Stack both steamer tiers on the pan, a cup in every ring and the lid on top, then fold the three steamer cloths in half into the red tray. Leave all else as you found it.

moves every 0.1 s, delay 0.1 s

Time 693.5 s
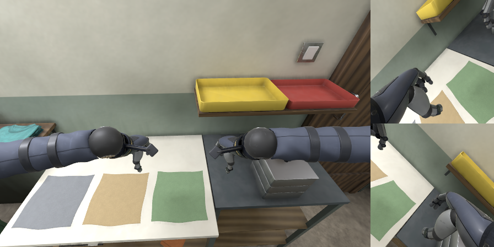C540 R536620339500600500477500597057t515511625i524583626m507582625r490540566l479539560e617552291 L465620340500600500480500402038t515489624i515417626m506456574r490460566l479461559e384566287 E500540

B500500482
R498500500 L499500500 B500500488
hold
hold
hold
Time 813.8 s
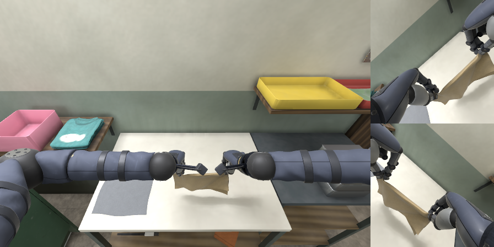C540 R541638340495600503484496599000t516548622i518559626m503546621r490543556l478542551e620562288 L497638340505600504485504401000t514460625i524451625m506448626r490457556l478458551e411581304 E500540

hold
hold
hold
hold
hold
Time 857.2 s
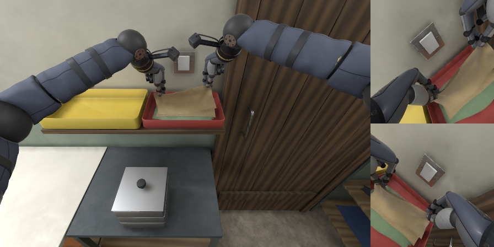C540 R524570387495600503485496599000t520547623i526558627m506546622r490543556l478542551e589533306 L479577387505600504484505401000t514460625i524451625m506448626r490457556l478458551e414551309 E500540

hold
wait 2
R500501498
R500502496 L500500499
R500504495
R501506494
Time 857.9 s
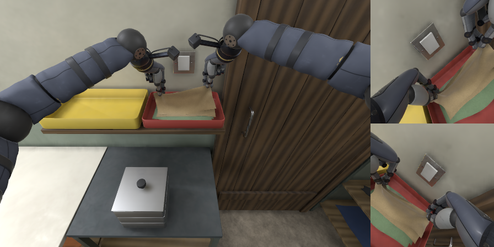C540 R524571386495600503485496599000t520547623i526558627m506546622r490543556l478542551e590534306 L479577387505600504484504401000t514460625i524451625m506448626r490457556l478458551e414551309 E500540

R501508495
R501508496
R501509497 L501500499
R503509499 L503500499
R503508500 L504500499
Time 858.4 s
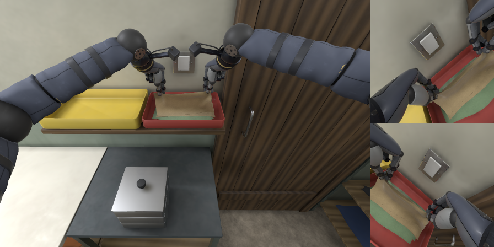C540 R525575384495600503485496599000t520547623i526558627m506546622r490543556l478542551e592536305 L480577387505600504484505401000t514460625i524451625m506448626r490457556l478458551e414551309 E500540

R503508501 L503501500
R503507504501500500500e500500500 L502503502501500500500
R502505507502500500500 L502504504502500500500
R500504508503500500500 L501504505503500500500
R500506507 L501504505
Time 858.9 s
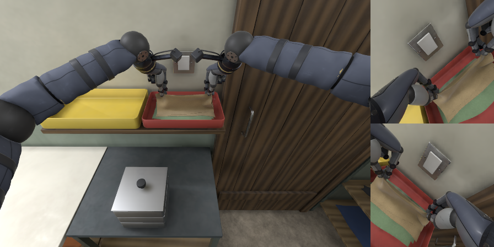C540 R526579386495600506485493599000t520547623i526558627m506546622r490543556l478542551e593537305 L481579388505600506485507401000t514460625i524451625m506448626r490457556l478458551e415552310 E500540

R501506507502500500500 L501506504502500500500
R501506507502500500500 L501506505e499500499
R501506507502500500500 L500507505502500500500
R500506506502500500500 L500507505502500500500
R500507505502500500500 L500508504502500500500
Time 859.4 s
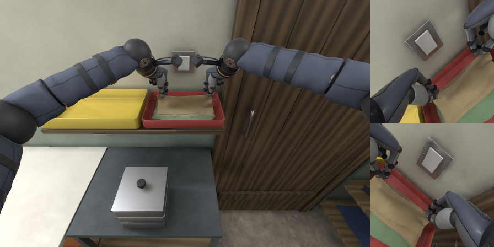C540 R526583391495599510485490598000t520547623i526558627m506546622r490543556l478542551e592539307 L481583391505599510484511402000t514460625i524451625m506448626r490457556l478458551e415553310 E500540

R500508505 L500507504
R500508505502500500500 L500507504502500500500
R500507505 L501507504
R500507504501500500500 L500507504501500500500
R500507503502500500500 L500506503501500500500
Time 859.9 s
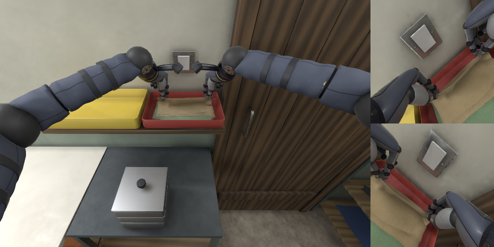C540 R526586393495599512485488598000t520547623i526558627m506546622r490543556l478542551e591542307 L481586394505599512484513402000t514460625i524451625m506448626r490457556l478458551e416556310 E500540

R500506502 L500505502501500500500
R500504501 L500504502501500500500
R500503501 L500503501501500500500
R500503501 L500502501
R500502501501500500500
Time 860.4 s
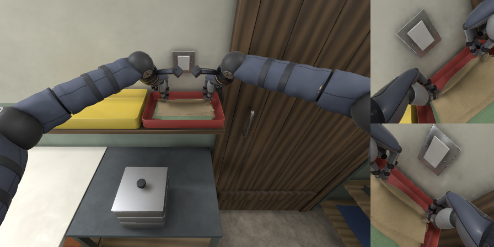C540 R526589394495599513485486598000t520547623i526558627m506546622r490543556l478542551e591543308 L481589395505599514484514402000t514460625i524451625m506448626r490457556l478458551e416557310 E500540

R500501500
hold
L500500499
hold
R500498499499499500500 L499499499
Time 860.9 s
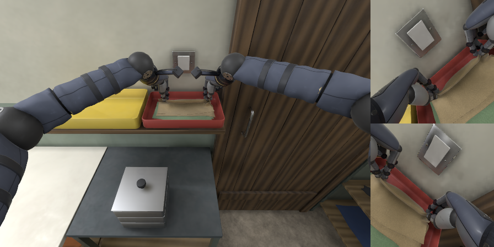C540 R526589394495599514485486598000t520547623i526558627m506546622r490543556l478542551e591543308 L481589395505599514484514402000t514460625i524451625m506448626r490457556l478458551e416557310 E500540

R500497498499497500500 L499497498499500500500
R500495497499494499500 L500495496
R501494496499493499500 L500494495499500500500
R501493495499492499500 L500493494498500500500
R500493494498490499500 L500492493497500500500
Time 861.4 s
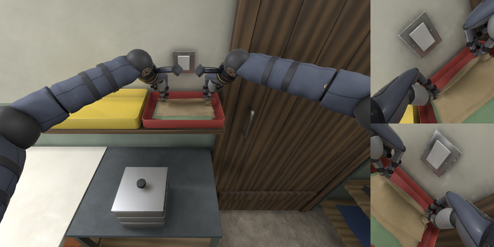C540 R526586392495599511473488595000t520547623i526558627m506546622r490543556l478542551e593543307 L481586392505599511484512402000t514460625i524451625m506448626r490457556l478458551e415556310 E500540

R500492494498490499500 L500491492497500500500
R501492493498490499500e504495497 L500491492
R501491493499489499500 L500490492498500500500
R500490493499489499500 L499490491
R500490492499489499500 L499490491498500500500
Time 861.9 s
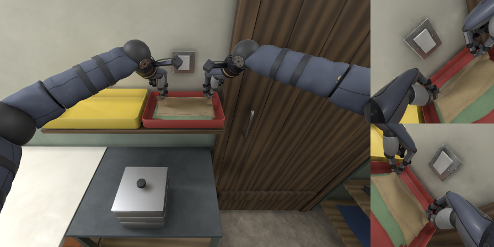C540 R526582389495600508455491589000t520547623i526558627m506546623r490543556l478542551e595541305 L481581388505600508484509402000t514460625i524451625m506448626r490457556l478458551e414553309 E500540

R500491492499489499500 L499491491
R500490493499489500500 L500490491499500500500
R501490493499489500500 L500490491498500500500
R501490492499490499500 L500490491
R500491492499491499500 L500491491
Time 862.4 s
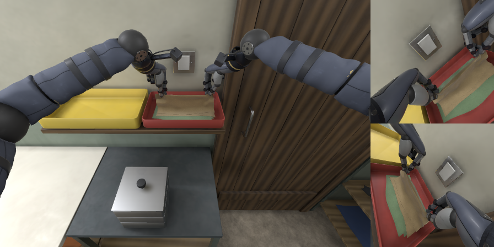C540 R526576385495600505438493578000t520547623i526558627m506546623r490543556l478542551e597542305 L481576383505600505485506401000t514460625i524451625m506448626r490457556l478458551e412550308 E500540

R500492493500492500500 L500492492499501500500e497493498
R500493494500493500500 L499493493
R500494495499494500500 L500494494
R500495496499494500500 L500495495
R500496497500495500500 L499496497
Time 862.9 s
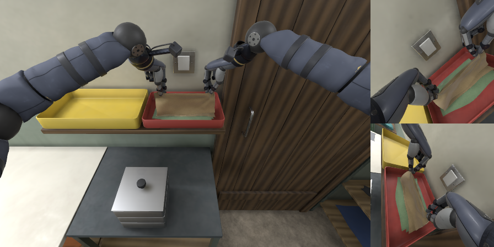C540 R526573381494600504428494569000t520547623i526558627m506546623r490543556l478542551e597542305 L481572379505600504484505401000t514460625i524451625m506448626r490457556l478458551e411548308 E500540

R500497497500497499500 L499497498
L500498498
hold
hold
hold
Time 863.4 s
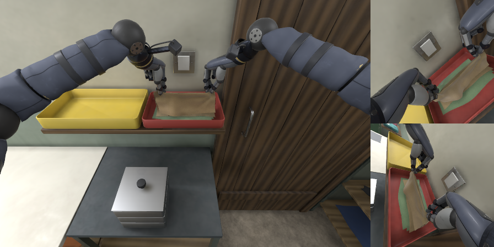C540 R526572381495600503426494567000t520547623i526558627m506546623r490543556l478542551e597542305 L481572379505600504484505401000t514460625i524451625m506448626r490457556l478458551e411548307 E500540

hold
hold
hold
hold
hold
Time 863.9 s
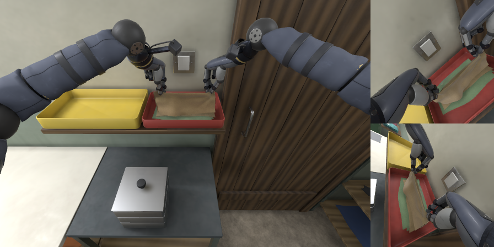C540 R526572381495600503426494567000t520547623i526558627m506546623r490543556l478542551e597542305 L481572379505600504484505401000t514460625i524451625m506448626r490457556l478458551e411548307 E500540

hold
hold
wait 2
R501499498 L500499498
R501498496 L500498497
R500498494 L499498495
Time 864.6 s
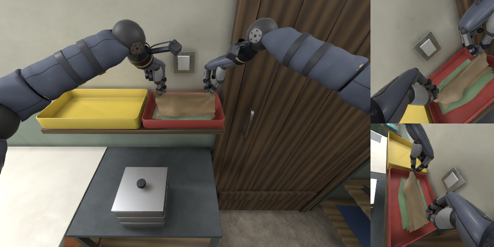C540 R526572380495600503426494567000t520547623i526558627m506546623r490543556l478542551e598542304 L481572378505600504484505401000t514460625i524451625m506448626r490457556l478458551e411548307 E500540

R500498494 L499498494
R500500495 L500500494
R500503496 L500502495
R500506498 L500504497
R500507499 L500504499
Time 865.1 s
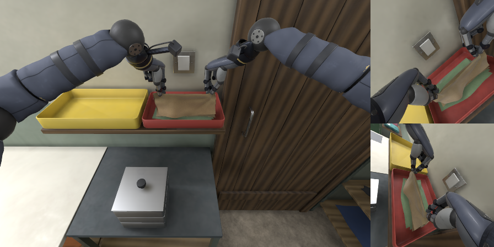C540 R526572378495600504426494567000t520547623i526558627m506546623r490543556l478542551e599542303 L481572375505600504484505401000t514460625i524451625m506448626r490457556l478458551e409548307 E500540

R501506501 L500504502
R501505503 L499504505
R500504505 L499503506
R500503506 L500502507
R500502506 L500501507
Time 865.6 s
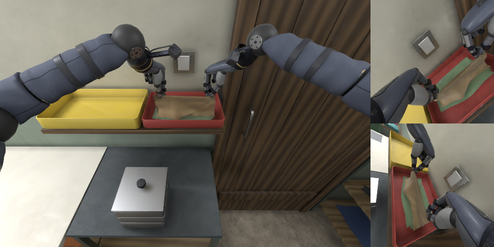C540 R526575379495600503426494567000t520547623i526558627m506546623r490543556l478542551e599544304 L481574377505600504484505401000t514460625i524451625m506448626r490457556l478458551e410549307 E500540

R500502505 L500501507
R500502504 L500501506
R500502505 L500502506
R500503505 L499503506
R500504505e498498500 L499503506
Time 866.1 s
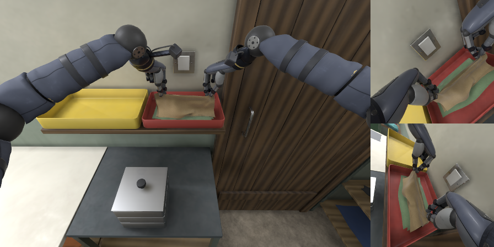C540 R526577382495600503426494567000t520547623i526558627m506546623r490543556l478542551e597545305 L481575381505600504484505401000t514460625i524451625m506448626r490457556l478458551e412550308 E500540

R501504504e498499501 L500504506
R501504504e498502501 L500504505
R500504503 L500504504
R500503503 L500503504
R500502502 L500502503
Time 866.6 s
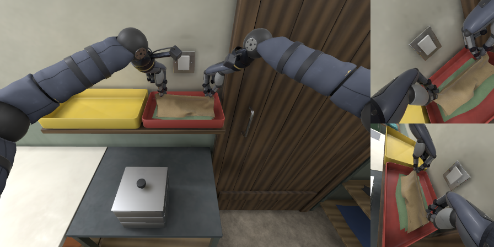C540 R526579384495600503426494567000t520547623i526558627m506546623r490543556l478542551e595545306 L481577384505600504484505401000t514460625i524451625m506448626r490457556l478458551e414551309 E500540

R500502501 L499502502
hold
hold
hold
hold
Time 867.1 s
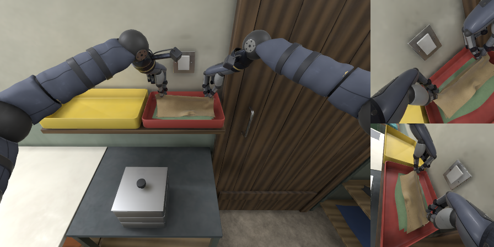C540 R526579385495600503426494567000t520547623i526558627m506546623r490543556l478542551e595545306 L481578385505600504484505401000t514460625i524451625m506448626r490457556l478458551e414551309 E500540

R500501501 L500501501
R500502503 L500502503
R500504504 L500504504
R501504504 L500504504
R501504504 L500505504
R500504503 L500505504
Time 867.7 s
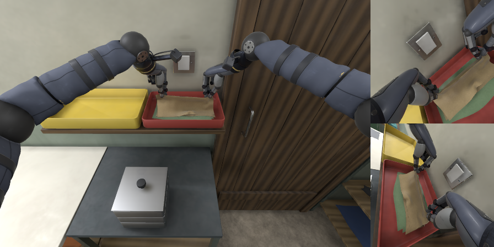C540 R526581387495600503426494567000t520547623i526558627m506546623r490543556l478542551e594546307 L481579387505600504484505401000t514460625i524451625m506448626r490457556l478458551e415552309 E500540

R500505503 L500505504
R500505504 L500505504
R500506503 L500506504
R500506503 L499506504e503499502
R501505503 L499506504e500498500
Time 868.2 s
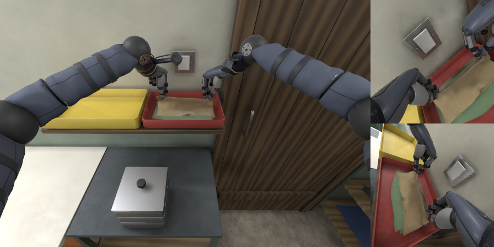C540 R526584389495600503426494567000t520547623i526558627m506546623r490543556l478542551e592548308 L481583389505600504484505401000t514460625i524451625m506448626r490457556l478458551e416553310 E500540

R501504502 L500505503e503501502
R500505502 L500506503
R500506502 L500507503
R500504503 L500505503
R500505502 L499506502
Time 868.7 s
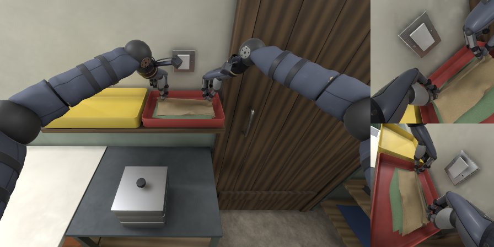C540 R526586390495600503426494567000t520547623i526558627m506546623r490543556l478542551e591549308 L481585391506600504484505401000t514460625i524451625m506448626r490457556l478458551e417554310 E500540

R500504501 L499505502
R500504501 L500504501
L500503501
R500502500 L500503501
hold
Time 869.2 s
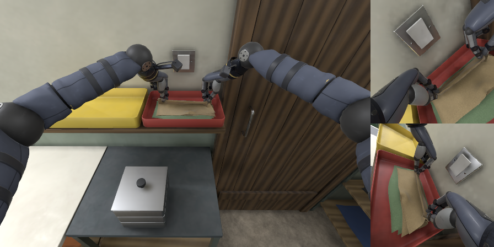C540 R526588391495600503426494567000t520547623i526558627m506547623r490543556l478542551e591550309 L481588392505600504484505401000t514460625i524451625m506448626r490457556l478458551e417555311 E500540

hold
R501500500
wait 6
Rt497506497i496489496m500501500r500499501l500500501 L499499500t502486495i498505498m500504497r500500501l500500501
R499500500t496496500i497497498m501509502r500498503 Lt502497498i500495501m500496499r500500503l501501503
R499499501t495483502i499509500m501518503r500499505l501498505 L499499501t501510499i501486501m500488500r500502508l501502507
R499499501t495479502i499512499m501521503r500498506l501497507 L500500501t501514499i500485500m500485500r500501506l500502505
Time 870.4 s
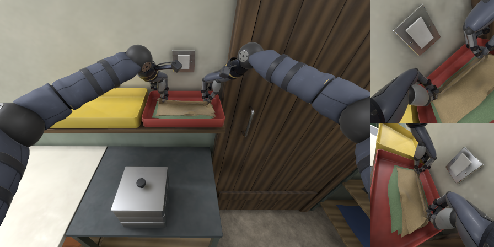C540 R526588391495600503426494567000t519543623i524559626m506553624r490542558l478541552e590550309 L481588393505600504484505401000t514460624i524447626m506444625r490458559l479460554e417555311 E500540

Rt495479502i499510499m500518502r500499504 L501500501t501515500i500483499l500501503
R499499500t499490500i499504499m500507500r500500502l500499504 L501500501t500509500i499490499r500500502l500500502
R499499501t500497500r500500502 L501499501t500503500r500500502
Ri500499500m500499500r500500502e500496499
R498500501t500501500r500500502 L500499501r500500502l500500501
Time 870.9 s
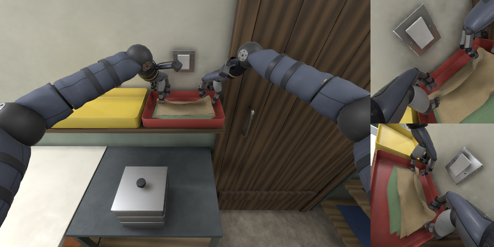C540 R526589392495600503426494567029t515525624i523568626m506569625r490541564l478539559e590550309 L481588393505600504484505401028t515474624i524432625m506432625r490459565l478460558e418555311 E500540

Rr500500502 Lr500501501
R499500500 L500500501r500501501
R499499501r500499501 Ll501500501
hold
R499499500 L500499501
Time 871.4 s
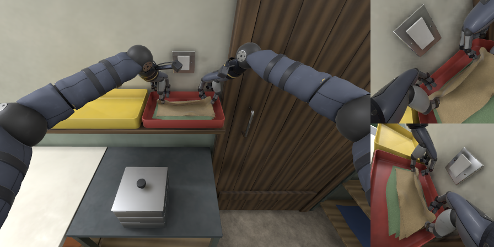C540 R525589392495600503426494567028t515525624i523568626m506568625r490540566l478539559e589550309 L481588394505600504484505401028t515474624i524432625m506432625r490460566l479461560e418555311 E500540

hold
L500500500
hold
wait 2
R500500500502502500500 L500499500501499500500
R500499500503504501500 L500499500503499500500
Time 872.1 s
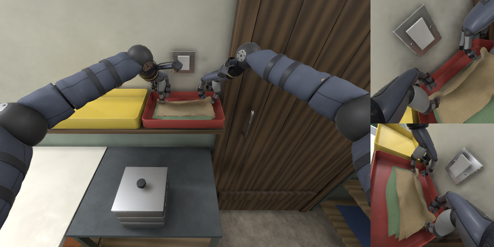C540 R525589392495600505428493569028t515525624i523568626m506568625r490540566l478539559e589550309 L481588394505600505485506401028t515474624i524432625m506432625r490460566l479461560e419555311 E500540

R500498500505506501500 L500499499505500500500
R500499500506508501500i500499500 L501499499506500500500
R500499499506508501500m500499500 L501499500506500500500i500501500m500501500
R500499500506508501500 L500499500506500500500m500501500
R500498501506508501500t500501500 L500499501506499500500t500495499i500502499m500502499r500500499l500500499
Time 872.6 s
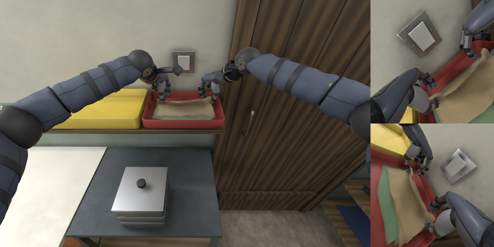C540 R525588393495598517438484577027t515526624i523567626m506567625r490540566l478539559e595548307 L481588395505599516485517403027t515474624i524433625m506433625r490460566l479461560e415556310 E500540

R500499501506508501500 L500499501506499500500t500500501i501500500m500499500r499500500l500501500
R500499501506508502500 L500500501507500500500t500496500i500502500m500502500r500500499l500500499
R500500501506507502500i500499500 L501500501507500500500t500501501i500500501m500500501r500500501l500500501
R500499502506507502500t500501500 L500499501506499500500
R500500502506508502500 L500500501506500500500t500501500
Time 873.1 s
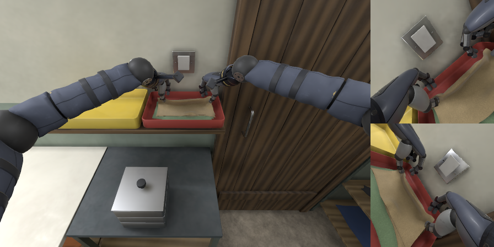C540 R525587394495596528450474582026t515526624i523566626m506567625r490540566l478539559e598547305 L482587396505596527486528405024t515472625i524434626m506433625r490460566l479461560e413558309 E500540

R500500502506508502500m500499500 L500500501507500500500
R500500503506508502500i500499500e501499499 L501500501507499500500i500501500m500501500
R500500503506507502500t500505499i500497499m500497499r500500499 L500500502507499500500
R500499503506507503500t500499500i500499500m500499500r500500501 L500500502506500500500t500499500
R501500503506507503500t500504499i500498499m500498499r500500499 L500500502506500500500
